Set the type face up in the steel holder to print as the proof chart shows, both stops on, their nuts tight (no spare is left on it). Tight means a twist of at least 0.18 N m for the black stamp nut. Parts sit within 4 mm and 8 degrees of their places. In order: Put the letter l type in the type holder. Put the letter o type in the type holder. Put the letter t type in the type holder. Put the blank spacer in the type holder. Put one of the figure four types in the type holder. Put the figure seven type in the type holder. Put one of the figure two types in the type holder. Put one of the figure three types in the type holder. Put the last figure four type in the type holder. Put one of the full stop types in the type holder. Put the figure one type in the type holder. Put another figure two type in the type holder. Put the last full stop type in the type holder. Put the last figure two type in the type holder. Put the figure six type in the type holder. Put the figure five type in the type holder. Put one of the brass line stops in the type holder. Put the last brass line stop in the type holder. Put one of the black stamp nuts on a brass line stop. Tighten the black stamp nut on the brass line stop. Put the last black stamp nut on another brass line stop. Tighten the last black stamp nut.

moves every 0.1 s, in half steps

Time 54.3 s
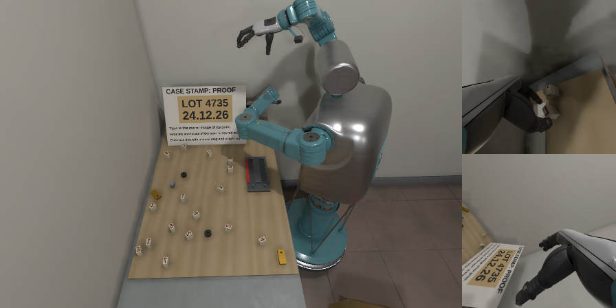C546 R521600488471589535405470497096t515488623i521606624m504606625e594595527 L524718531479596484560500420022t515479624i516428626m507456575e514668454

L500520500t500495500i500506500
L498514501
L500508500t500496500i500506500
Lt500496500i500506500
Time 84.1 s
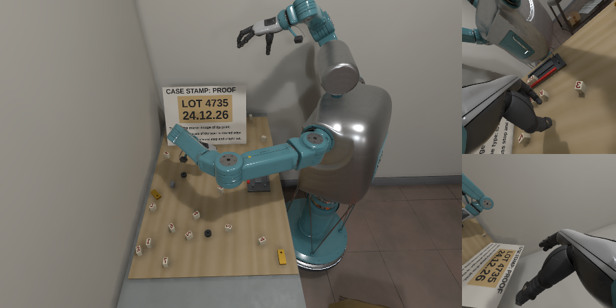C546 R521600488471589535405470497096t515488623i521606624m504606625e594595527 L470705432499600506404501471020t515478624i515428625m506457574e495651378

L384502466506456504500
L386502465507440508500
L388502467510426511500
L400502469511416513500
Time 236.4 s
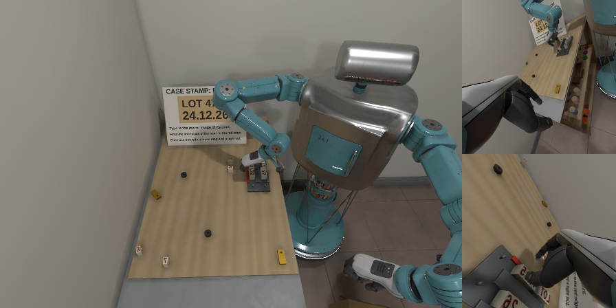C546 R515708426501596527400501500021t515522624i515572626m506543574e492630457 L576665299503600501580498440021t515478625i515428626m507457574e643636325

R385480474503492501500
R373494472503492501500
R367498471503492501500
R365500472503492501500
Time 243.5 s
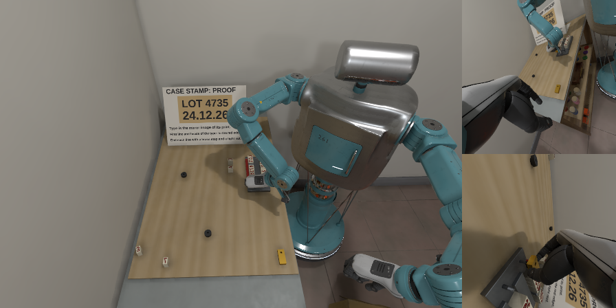C546 R521715415499577564400501498010t515529624i516562625m506545563e508633427 L576665299503600500580498440021t515478625i515428626m507457574e643636325

R500506500
R500504500
hold
R499502503
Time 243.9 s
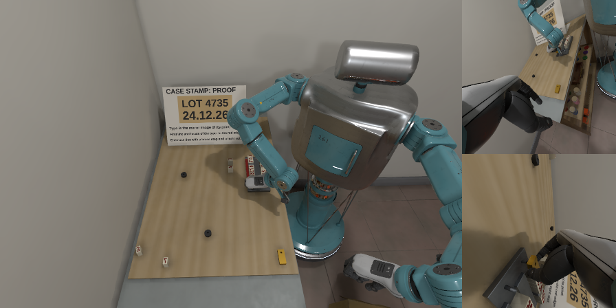C546 R520716415499577564400501498010t515529624i516562625m506545563e508633427 L576665299503600500580498440021t515478625i515428626m507457574e643636325

R499504503
R500506500
R502506499
R502504499
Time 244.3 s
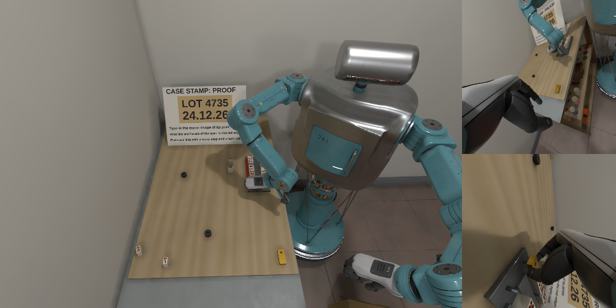C546 R520717415499577564400501498010t515529624i516562625m506545563e508634427 L576665299503600500580498440021t515478625i515428626m507457574e643636325

R500502500
hold
hold
R500500500
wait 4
R500504500502498499500
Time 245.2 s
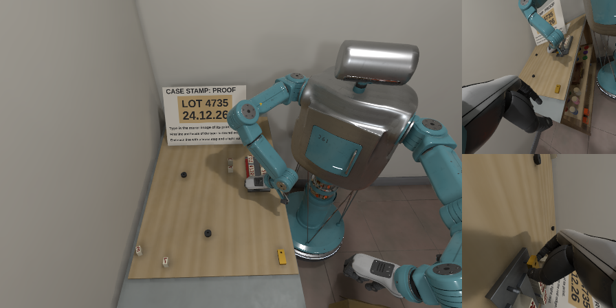C546 R520718415499577564400501498010t515529624i516562625m506545563e508634427 L576665299503600500580498440021t515478625i515428626m507457574e643636325

R499508498503496501500
R500506500503496501500
R501504502
R500502500502500499500
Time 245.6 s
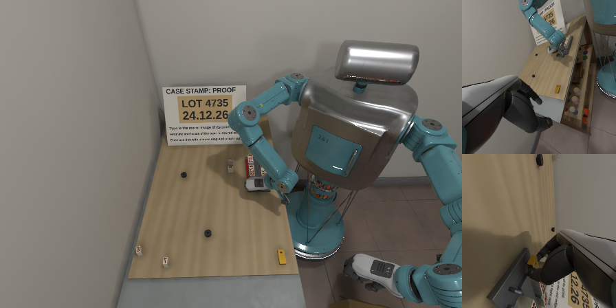C546 R520719415497576565400501495010t515529624i516562625m506545563e509635426 L576665299503600500580498440021t515478625i515428626m507457574e643636325

R497502499
R499500496
R501500497
R502500499
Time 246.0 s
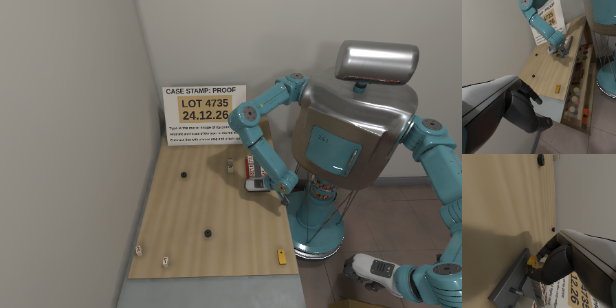C546 R520719415498576566400501496010t515529624i516562625m506545563e509636426 L576665299503600500580498440021t515478625i515428626m507457574e643636325

R503500501
R501500504
hold
R498502501
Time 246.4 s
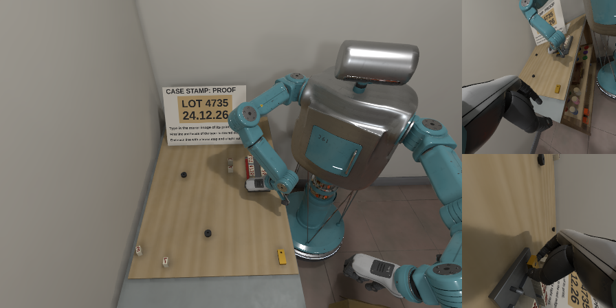C546 R521719415498576565400501496010t515529624i516562625m506545563e509636426 L576665299503600500580498440021t515478625i515428626m507457574e643636325

hold
hold
hold
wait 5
R499502498503496501500
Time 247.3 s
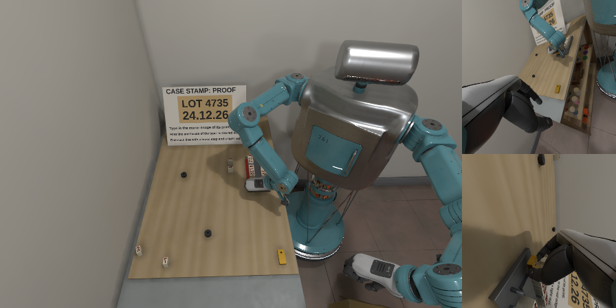C546 R520720415498576565400501496010t515529624i516562625m506545563e509636426 L576665299503600500580498440021t515478625i515428626m507457574e643636325

R501504497504496501500
R500504500504506501500
R498502501502514499500
R498502501500504500500
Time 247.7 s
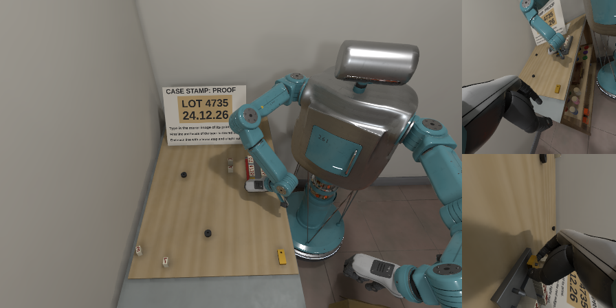C546 R520720415500574567400501499010t515529624i516562625m506545563e510637425 L576665299503600500580498440021t515478625i515428626m507457574e643636325

R500502500500492500500
R502504499498494501500
R500506500496500499500
R498506501496502499500
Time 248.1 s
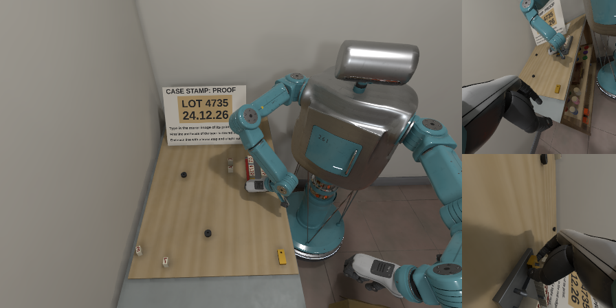C546 R520721415498575566400501496010t515529624i516562625m506545563e510638425 L576665299503600500580498440021t515478625i515428626m507457574e643636325

R501506502496502499500t501512497i501490497
Rt500504499i500497499
R500502500t500499500i500501500
Rt500498500
Rt500498500i500501500
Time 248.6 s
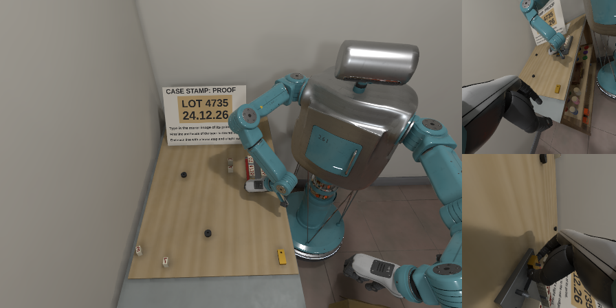C546 R520722415499576565400501497013t515527624i515564625m506545563e509638426 L576665299503600500580498440021t515478625i515428626m507457574e643636325

Rt500498500i500502500
Rt500495500i500506500m500500502
Ri500508500
Ri500509501m500499507
Ri500507501m500500506
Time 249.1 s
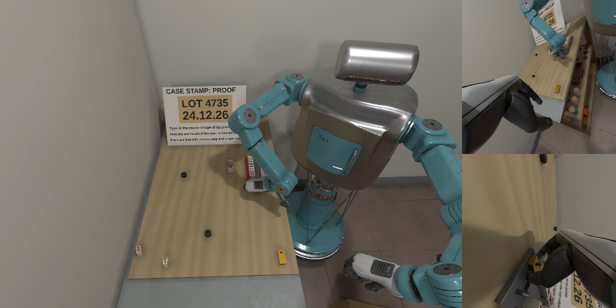C546 R520722415499576565400501497021t515522624i515571625m506544566e509638426 L576665299503600500580498440021t515478625i515428626m507457574e643636325

Rt501500500i500502500m500500506
Ri500498500m500499505
Rm500499504
Rm500500502
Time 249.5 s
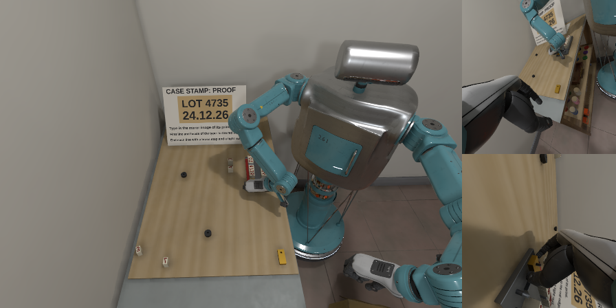C546 R520722415499576565400501497021t515522624i515572625m506543574e509638426 L576665299503600500580498440021t515478625i515428626m507457574e643636325

Rm500500501
Rt501500501
R500494500
R500484500
R499468498498500501500
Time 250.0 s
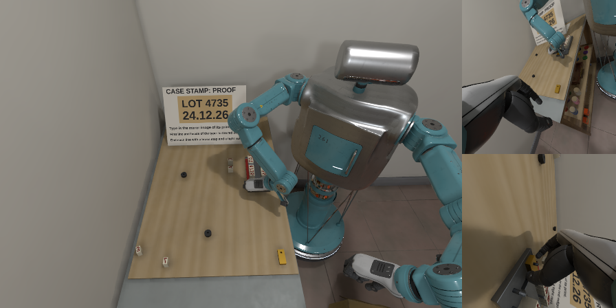C546 R520720415499576565400501497021t515522625i515572625m506543574e509637426 L576665299503600500580498440021t515478625i515428626m507457574e643636325

R503448495
R509436476490500501500t500500499
R516436444479500499500
R525450414468500498500
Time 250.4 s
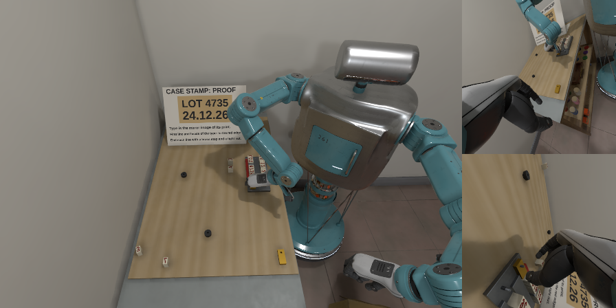C546 R523708407499583556400501497021t515522624i515572625m506543574e508628427 L576665299503600500580498440021t515478625i515428626m507457574e643636325

R533470393460500498500
R535486381454500500500
R535494380451500499500
R537498379451498499500
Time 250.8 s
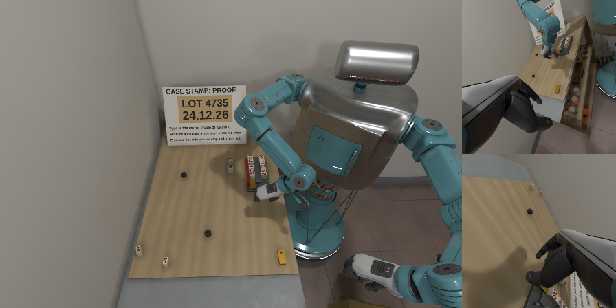C546 R530705381499597526400500497021t515522624i515572625m506543574e514626422 L576665299503600500580498440021t515478625i515428626m507457574e643636325

R537500379451498499500
R537502379451500499500
R537506379451500497500e531540473
R533520388453498498500e526570477
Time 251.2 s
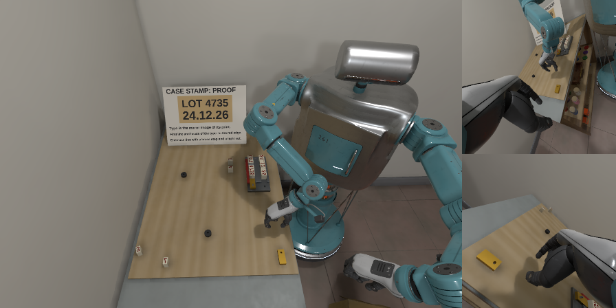C546 R538706355501600492400500496021t515522624i515572625m506543574e522630415 L576665299503600500580498440021t515478625i515428626m507457574e643636325

R528536405460498500500e524590484
R520546431470500499500e522588491
R512550458481500500500e518574498
R505542482490500501500e511554503
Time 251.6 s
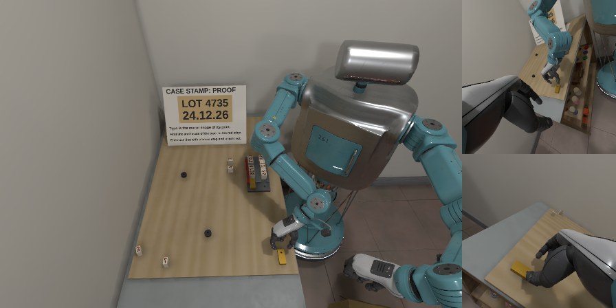C546 R541715341501597475400500496021t515522624i515572625m506543574e527647412 L576665299503600500580498440021t515478625i515428626m507457574e643636325

R503530495e504536505
R499516498e499520504
R498506501498500501500
hold
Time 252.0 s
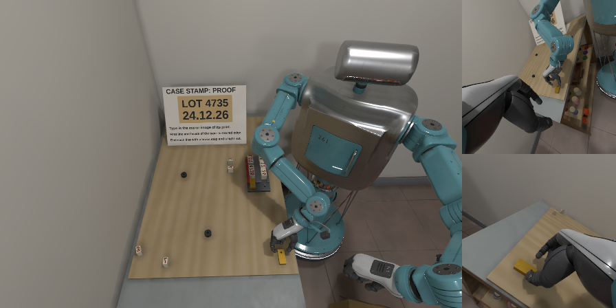C546 R541717341500596474400499496021t515522624i515572625m506543574e528652413 L576665299503600500580498440021t515478625i515428626m507457574e643636325

hold
R500502500
hold
hold
hold
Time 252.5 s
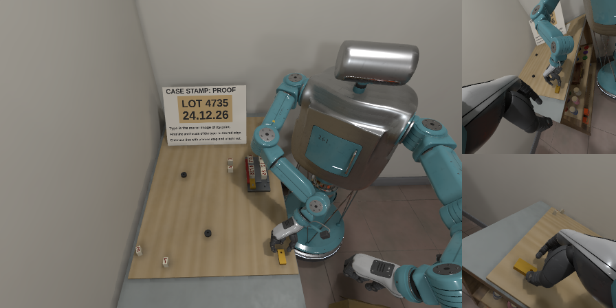C546 R541717341500596474400499496021t515522624i515572625m506543574e528652413 L576665299503600500580498440021t515478625i515428626m507457574e643636325

R502510499
R502520499501502497500e507522502
R500528500e508530504
R498528501t500502500i500497500e506530506
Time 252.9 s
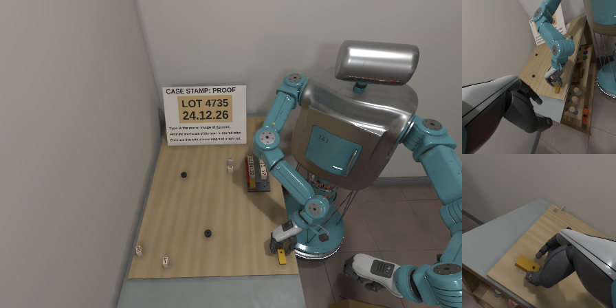C546 R541722341501597474400501497021t515522624i515572625m506543574e529656413 L576665299503600500580498440021t515478625i515428626m507457574e643636325

R500522500t500504500i500495500e506524504
R500516500i500495500e506520504
Rt500503500i500495500e503516503
R500502500t500503500i500495500
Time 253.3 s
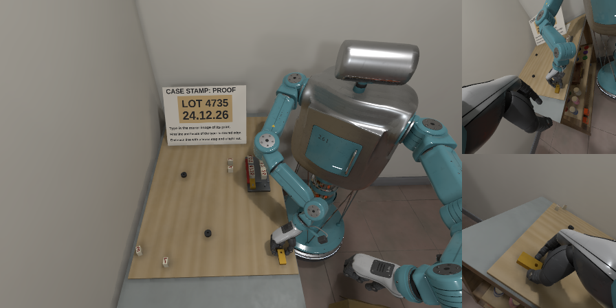C546 R541725341501597474400500497014t516526624i515566626m506543574e530660414 L576665299503600500580498440021t515478625i515428626m507457574e643636325

Rt500503500i500494500
Rt499503500i500494500
Rt500502500i500496499
Rt500508498i501491497m500500498
Rt501514496i502486495m500500497
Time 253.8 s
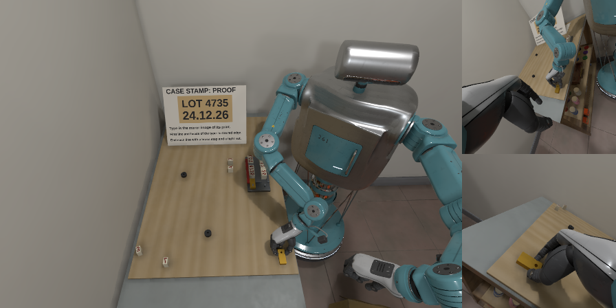C546 R541725341501597474400500497010t515527624i515562626m506543573e530660414 L576665299503600500580498440021t515478625i515428626m507457574e643636325

R500496500t501515496i502486495m500500497
R500486500t501517496i502484495m500500497
R500470500m500500497
R500454500i503484495m500500497
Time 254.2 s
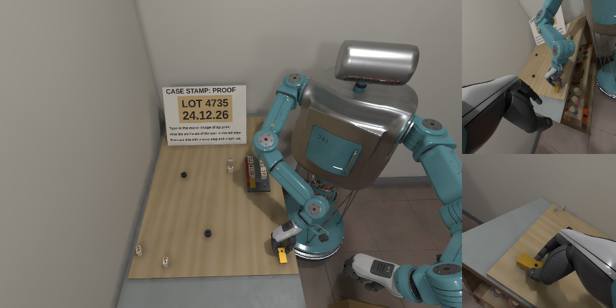C546 R541721341501597474400500497010t515529624i515562626m506544569e529659414 L576665299503600500580498440021t515478625i515428626m507457574e643636325

R499434503t502516495m500500497e484474501
R499416509
R497402518m500500497
R496394527502502499500e466430507
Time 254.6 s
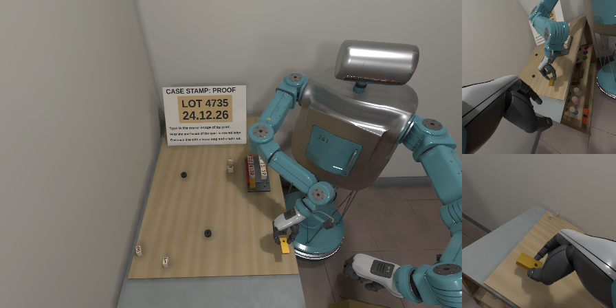C546 R541702343501597474400501497009t515529624i516562626m507544566e524651415 L576665299503600501580498440021t515478625i515428626m507457574e643636325

R495392535501502497500m500500497e464412512
R493394544e462396521
R493400551501502497500e469388527
R493408551m500501499e480386530
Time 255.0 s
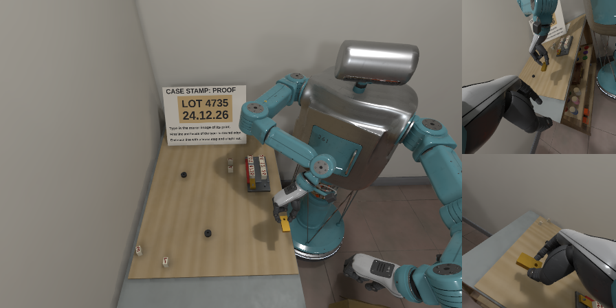C546 R540681353502596474400502498009t515529624i516562626m507544564e517631419 L576665299503600501580498440021t515478625i515428626m507457574e643636325

R495418544503502497500e485406532
R495432537503502497500e490420533
R497450528501502497500e496440527
R498466520e499462517
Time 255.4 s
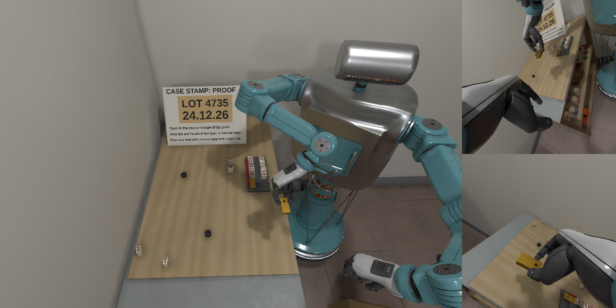C546 R539668360503597474400503499010t515529624i516562626m507545563e515614425 L576665299503600500580498440021t515478625i515428626m507457574e643636325

R497480511
hold
hold
hold
